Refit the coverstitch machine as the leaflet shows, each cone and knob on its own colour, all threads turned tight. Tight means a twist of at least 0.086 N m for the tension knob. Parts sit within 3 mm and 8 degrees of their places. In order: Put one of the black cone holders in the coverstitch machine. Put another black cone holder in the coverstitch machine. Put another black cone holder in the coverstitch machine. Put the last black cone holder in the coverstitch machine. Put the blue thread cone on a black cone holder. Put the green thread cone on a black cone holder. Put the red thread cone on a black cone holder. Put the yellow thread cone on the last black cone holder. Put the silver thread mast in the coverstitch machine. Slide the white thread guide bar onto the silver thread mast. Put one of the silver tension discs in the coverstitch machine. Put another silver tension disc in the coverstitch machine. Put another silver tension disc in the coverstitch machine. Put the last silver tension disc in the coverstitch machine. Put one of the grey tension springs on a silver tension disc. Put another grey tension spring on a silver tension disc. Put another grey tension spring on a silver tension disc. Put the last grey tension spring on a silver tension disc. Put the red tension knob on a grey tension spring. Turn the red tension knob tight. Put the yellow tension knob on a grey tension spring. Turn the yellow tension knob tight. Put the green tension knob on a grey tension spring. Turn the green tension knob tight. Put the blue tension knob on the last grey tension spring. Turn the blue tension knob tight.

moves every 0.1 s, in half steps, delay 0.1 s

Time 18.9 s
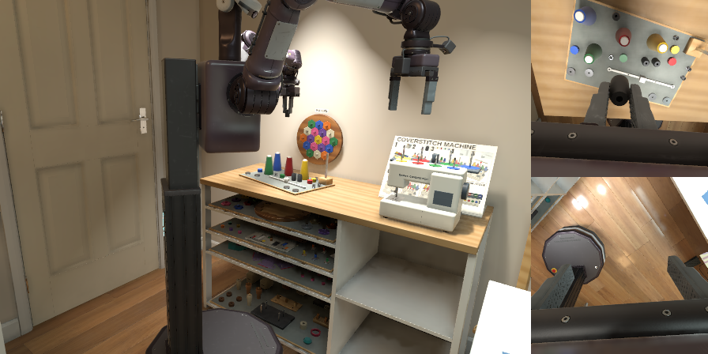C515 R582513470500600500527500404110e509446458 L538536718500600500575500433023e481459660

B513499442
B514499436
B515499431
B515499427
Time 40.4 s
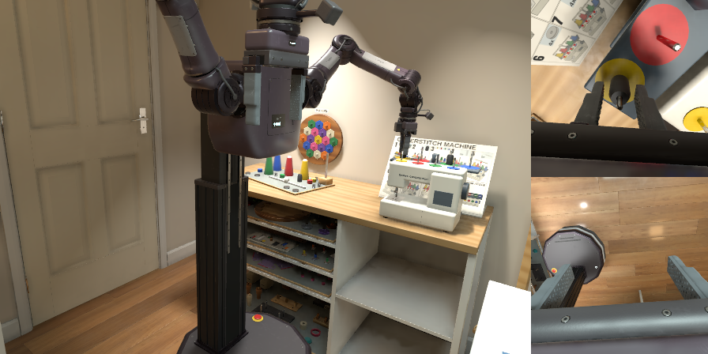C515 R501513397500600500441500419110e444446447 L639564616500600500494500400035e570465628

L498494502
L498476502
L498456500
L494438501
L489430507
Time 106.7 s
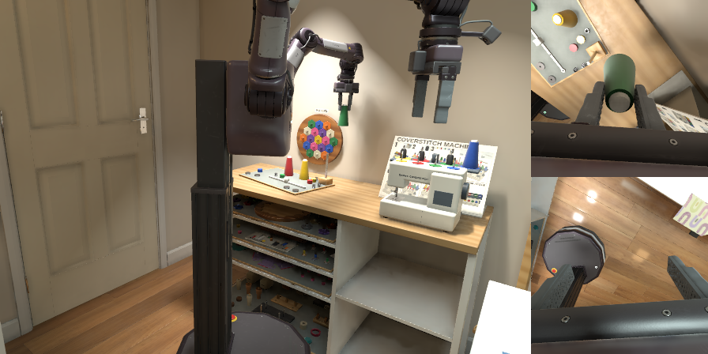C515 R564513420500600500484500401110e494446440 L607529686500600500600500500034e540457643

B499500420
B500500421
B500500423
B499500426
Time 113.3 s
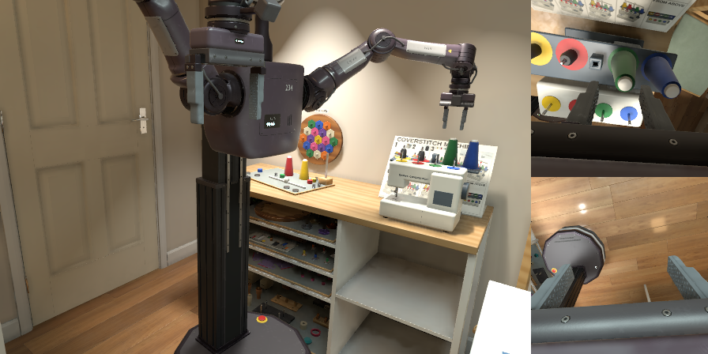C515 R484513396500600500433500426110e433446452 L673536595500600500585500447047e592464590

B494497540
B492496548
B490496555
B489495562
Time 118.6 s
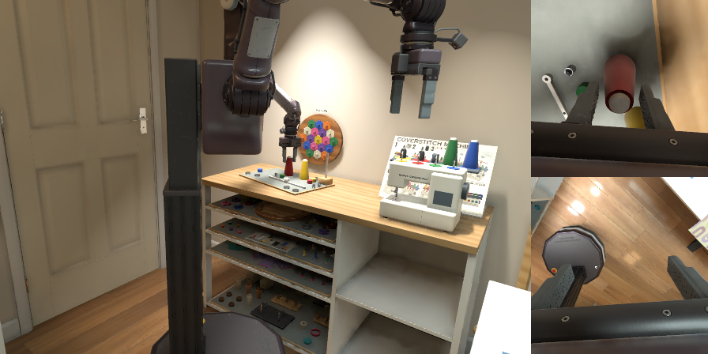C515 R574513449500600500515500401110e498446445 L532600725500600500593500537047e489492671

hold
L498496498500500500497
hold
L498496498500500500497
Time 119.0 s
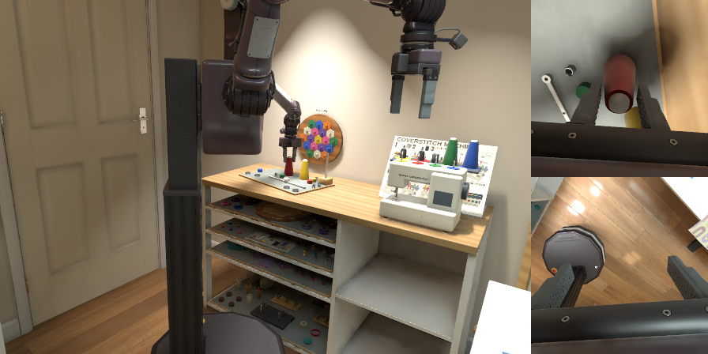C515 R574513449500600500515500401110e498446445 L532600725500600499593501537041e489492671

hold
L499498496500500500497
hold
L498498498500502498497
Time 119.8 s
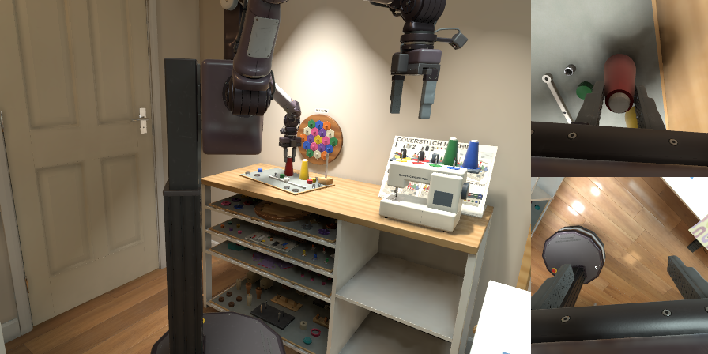C515 R574513449500600500515500401110e498446445 L532599725500600499593501536034e489491670

L498430498502500500497
L499408496
L499396494
L499396494
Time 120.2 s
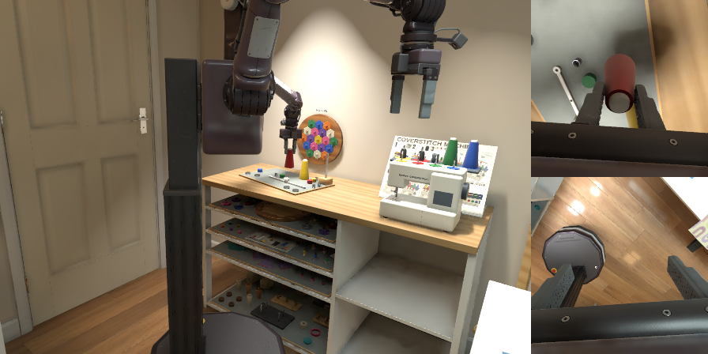C515 R574513449500600500515500401110e498446445 L532580724500600500593500536034e485482669

L499396494
L499396494
L499396492
L501396492
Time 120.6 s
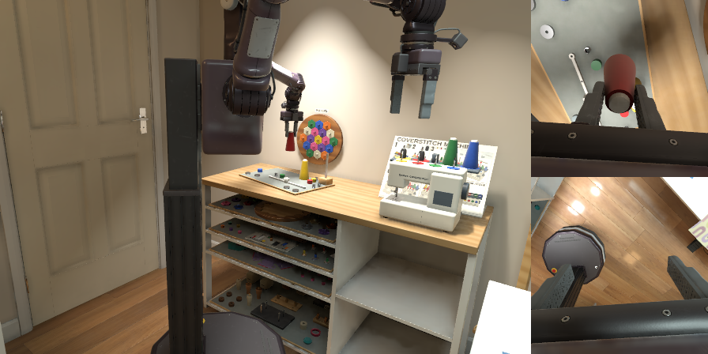C515 R574513449500600500515500401110e498446445 L532560724500600500593500536034e484471664

L501398492
L501400492
L501412492
L499428494
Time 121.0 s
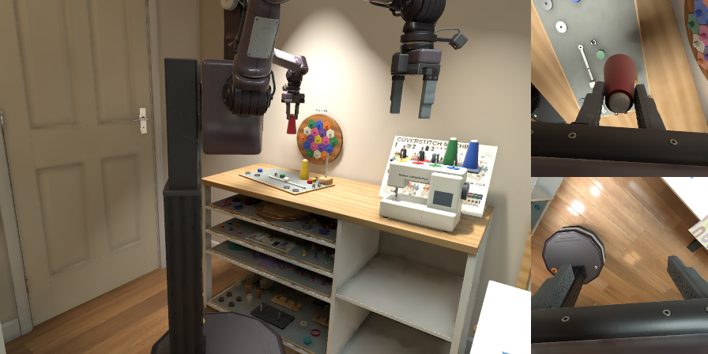C515 R574513449500600500515500401110e498446445 L533538722500600500593500536034e488462657

L499448496
L499466496
L498484498
hold
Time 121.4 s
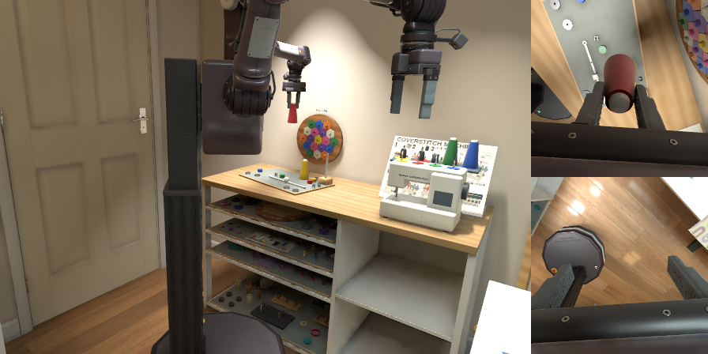C515 R574513449500600500515500401110e498446445 L533528722500600500593500536034e491460654

L496500498
hold
hold
B501500494
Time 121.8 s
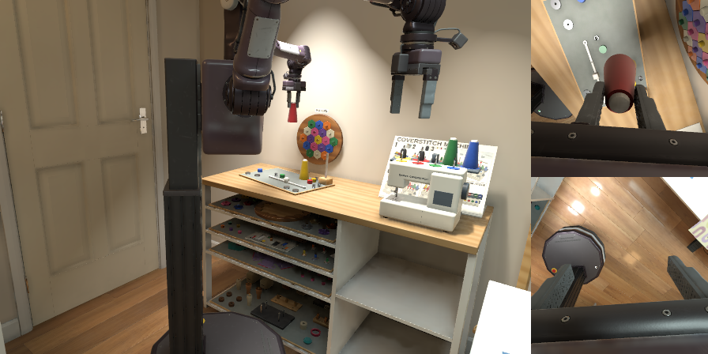C515 R574513449500600500515500401110e498446445 L533529722500600500593500536034e491460654

B503499484
B504498472
B506497461
B507497451
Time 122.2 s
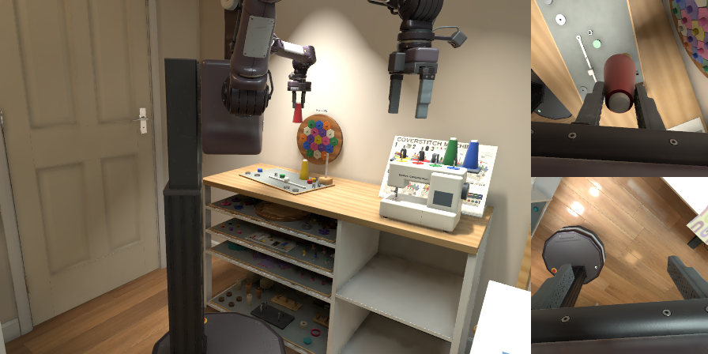C515 R568513440500600500507500400110e492446442 L549529715500600500596500529034e502460651

B509496443
B510496437
B511495431
B511495427
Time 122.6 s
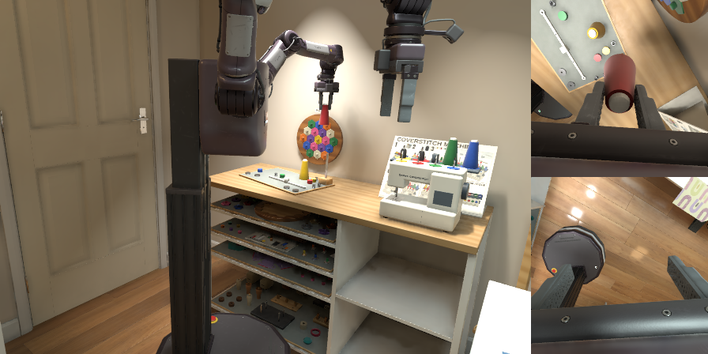C515 R554513422500600500490500400110e477446436 L580529697500600500599500512034e527460639

B511494424
B511494424
B511495426
B511495429
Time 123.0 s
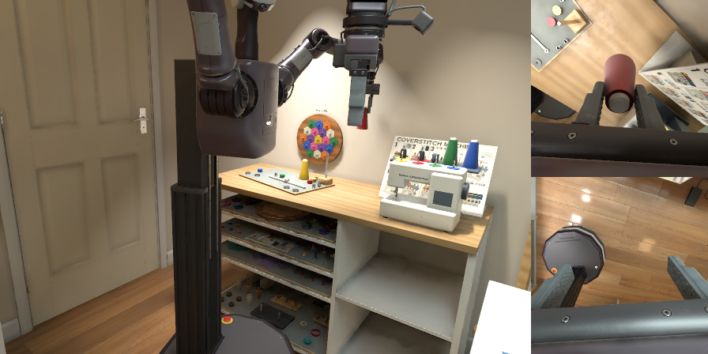C515 R528513401500600500467500406110e457446433 L619529662499600500599501489034e553460619

B510495433
B509496439
L496496500498500498500 B508497447
B507497456
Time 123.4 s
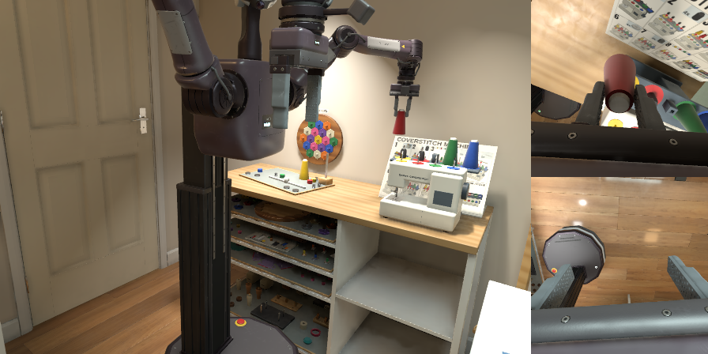C515 R501513388500600500447500415110e441446434 L646529622500600500595500467034e570460599

B505498467
B503499478
B501499489
hold
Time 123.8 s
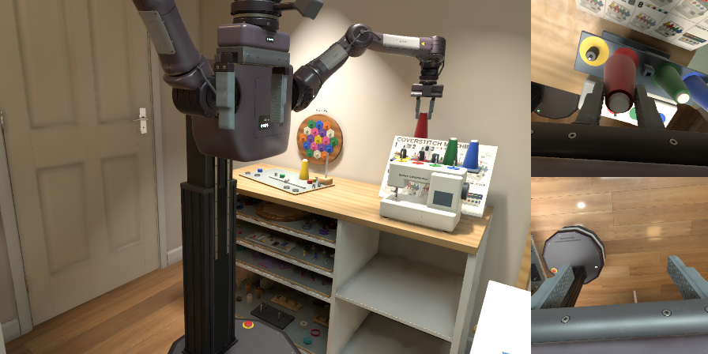C515 R491513385500600500441500419110e434446436 L653528608500600500592500460034e576460590

hold
hold
hold
hold
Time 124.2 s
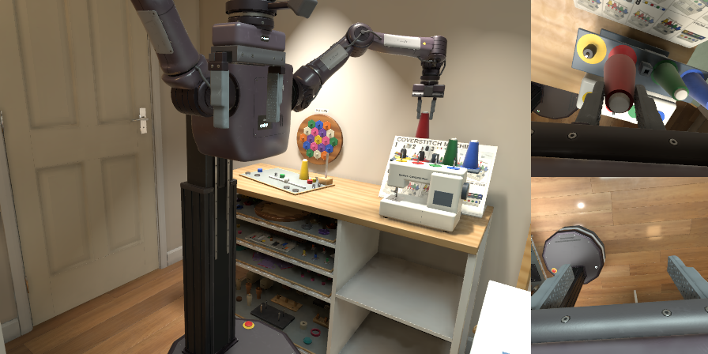C515 R491513385500600500441500419110e434446435 L653529608500600499592500461034e575460590

hold
hold
L496500500
L499512494
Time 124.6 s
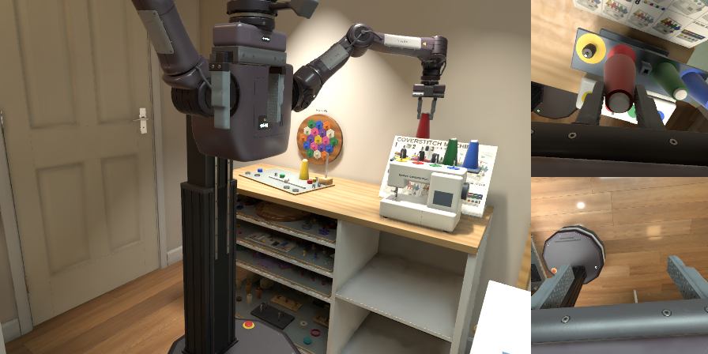C515 R491513385500600500441500419110e434446435 L653529608500600500592500461034e575460590

L500524488500502500500
L500526488
L499522492
L498512498
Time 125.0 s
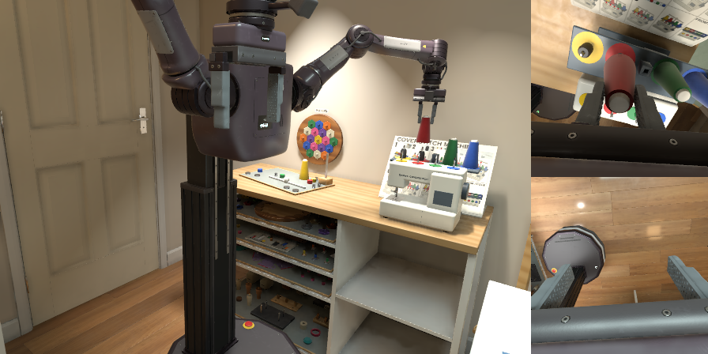C515 R491513385500600500441500419110e434446435 L654534606500600500592500460034e576461592

L496500500
hold
hold
L496508500
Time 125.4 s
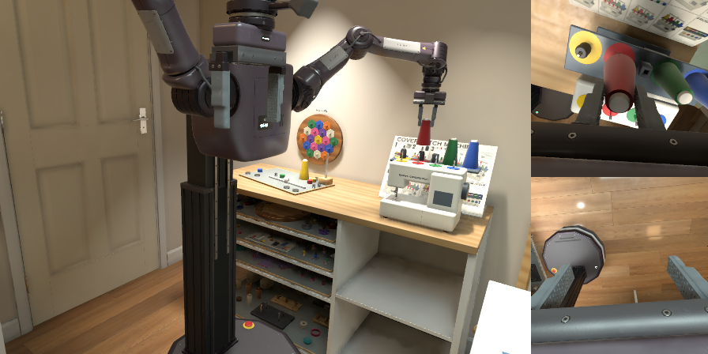C515 R491513385500600500441500419110e434446435 L654535606500600499592500460034e576461593

L496522500502500500500
L496534500
L496540500
L496538500
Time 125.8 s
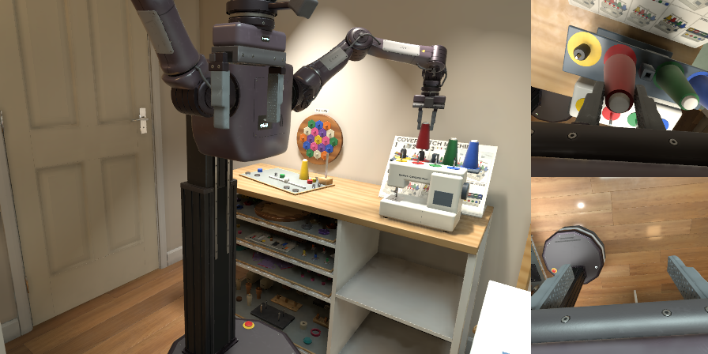C515 R491513385500600500441500419110e434446435 L654541606500600500592500460034e576464596

L496534500
L496528500
L496522500
L496514500
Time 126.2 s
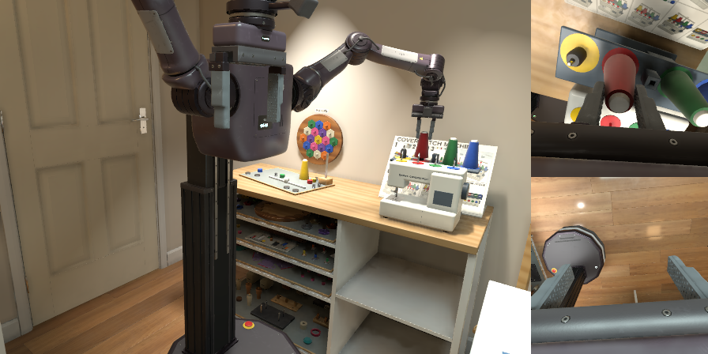C515 R491513385500600500441500419110e434446435 L654549606500600500592500460034e577467598

L496510500
hold
hold
hold
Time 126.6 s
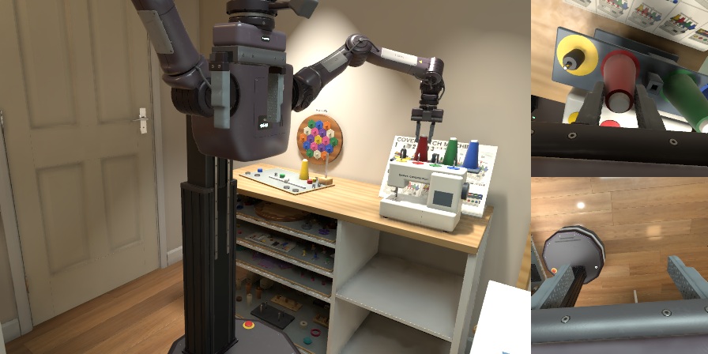C515 R491513385500600500441500419110e434446435 L654551606500600500592500460034e577467599

L498498500500500500513
hold
hold
hold
hold
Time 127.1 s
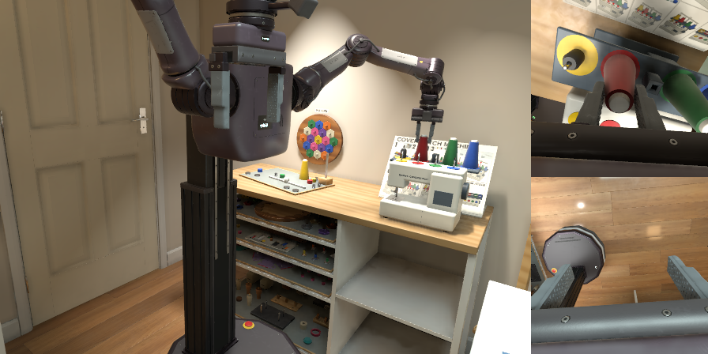C515 R491513385500600500441500419110e434446435 L654551606499600500592501460044e577467599

hold
L496486500
L496466500
L494444501
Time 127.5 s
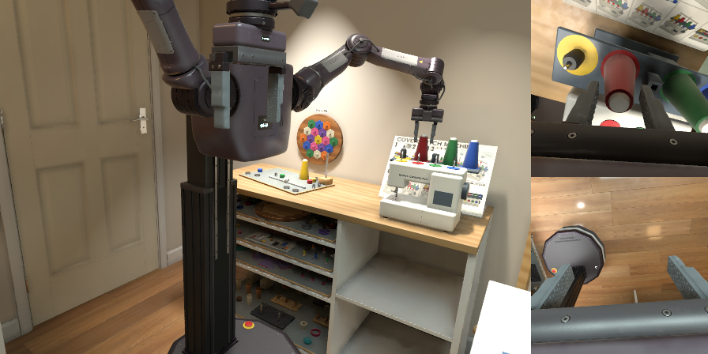C515 R491513385500600500441500419110e434446435 L654549606500600500592501460047e577466598

L489426507
L477432519
L461456537
L444484558
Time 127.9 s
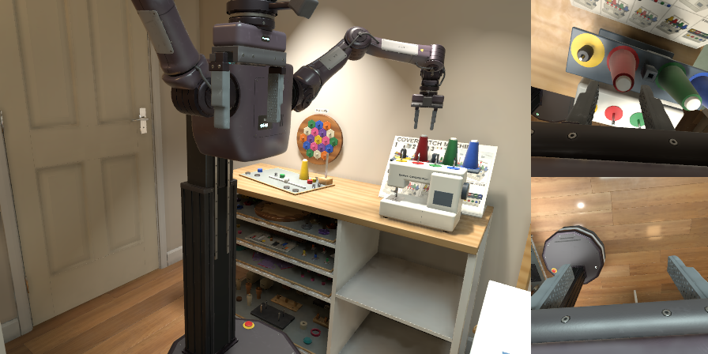C515 R491513384500600500441500419110e434446435 L649535610500600500592500460047e572460597

L431504572
L424514577e440490557
L422518579e439490549
L422518577
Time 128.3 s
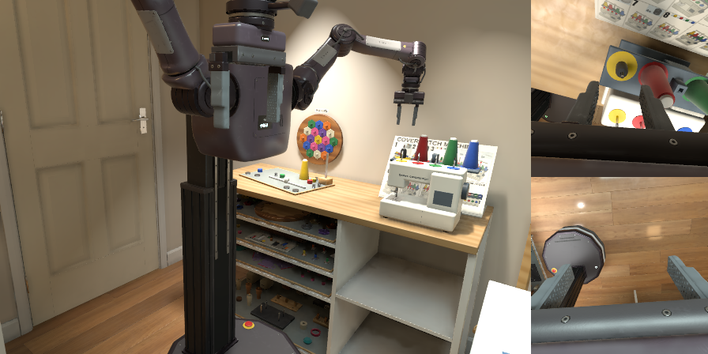C515 R491513385500600500441500419110e434446435 L636537625500600500592500460047e558458610

L422520575
L424522575
L424524575
L424526575
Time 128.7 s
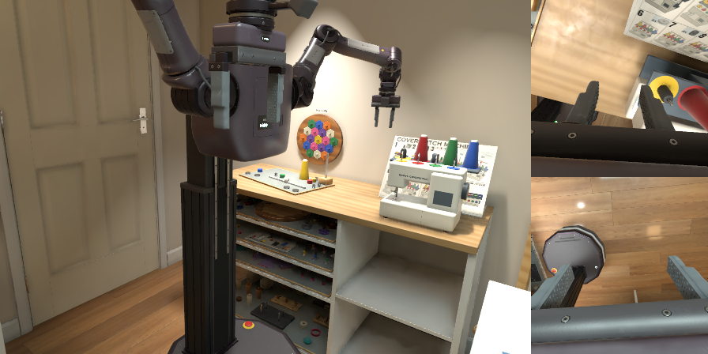C515 R491513385500600500441500419110e435446435 L619542642500600500592500460047e545458619

L424528575
L426532573
L427536571
L425538569
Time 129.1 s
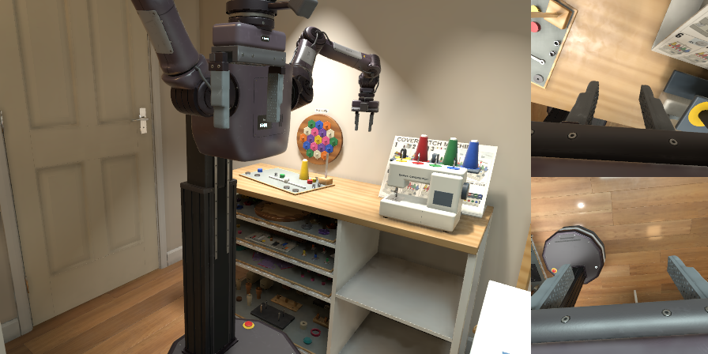C515 R491513385500600500441500419110e435446435 L603550658500600500592500460047e536460624

L425540569
L425542567e469520520
L425544567
L425546565
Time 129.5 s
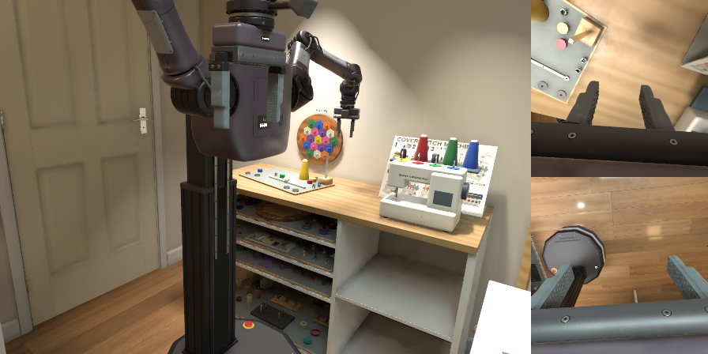C515 R491513385500600500441500419110e435446435 L586559674500600500592500460047e529464628

L427548565
L428550563
L428552563
L430552564
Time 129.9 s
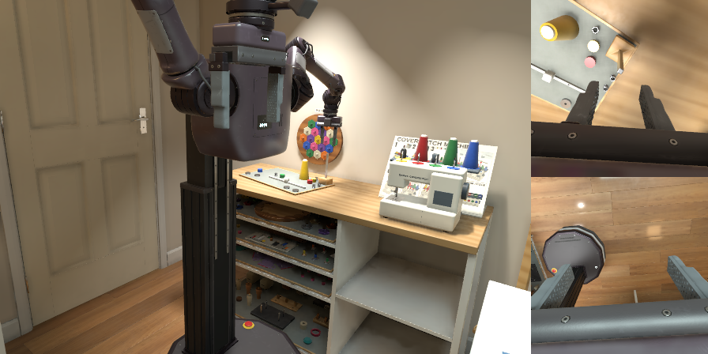C515 R491513385500600500441500419110e435446435 L570571688500600500592500460047e526471632

L430552564
L434550558
L443544551
L455532539
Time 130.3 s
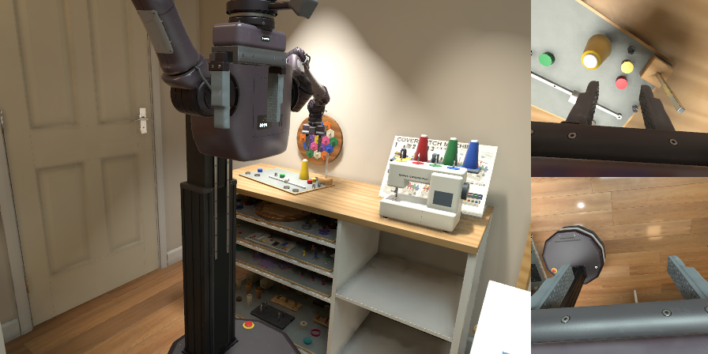C515 R491513385500600500441500419110e435446435 L556583702500600500592500460047e526481637

L468520526
L482510514
L492504503
hold
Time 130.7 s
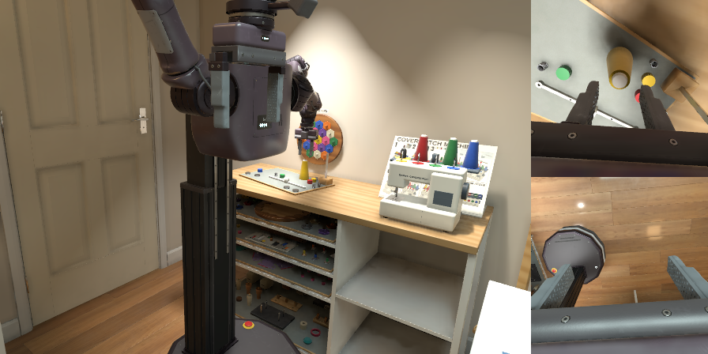C515 R491513385500600500441500419110e435446435 L550587707500600500592500460047e526484638

L498498500
hold
L498506500
L498522500
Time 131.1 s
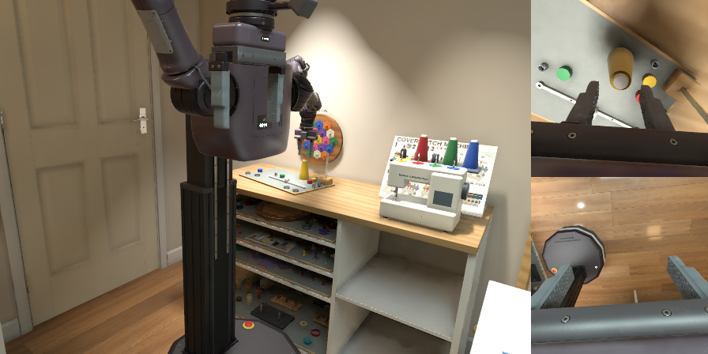C515 R491513385500600500441500419110e435446435 L550588707500600500592500460047e526485638

L500534498
L500538498
L500536500
L500530500
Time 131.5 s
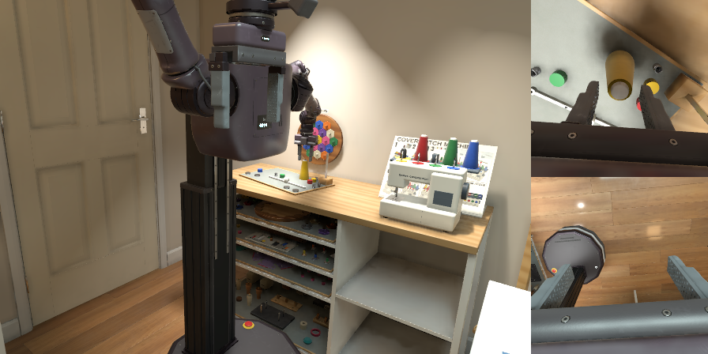C515 R491513385500600500441500419110e435446435 L550596707500600500592500460047e527490639

L498522500
L498514500
L498508500
hold
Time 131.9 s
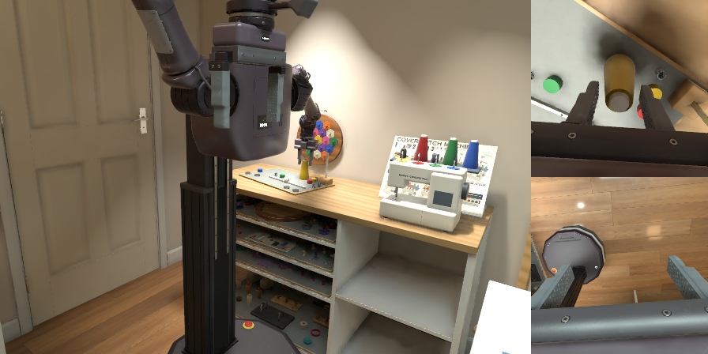C515 R491513385500600500441500419110e435446435 L551600707500600500592500460047e528493640

hold
hold
L496498498500500500497
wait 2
L498498500
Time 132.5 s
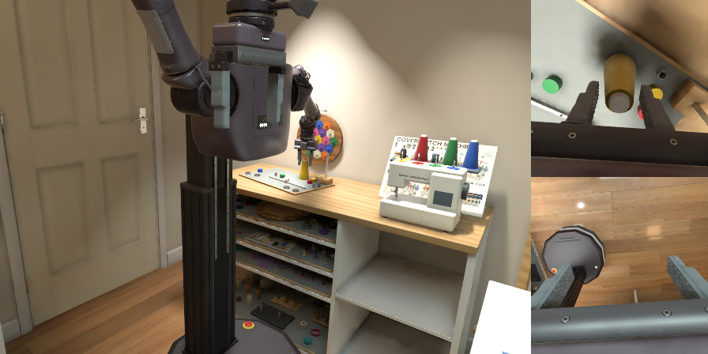C515 R491513385500600500441500419110e435446435 L550600707500600500592500460047e528493640

hold
L498498500500500500497
hold
L498498500500500500497
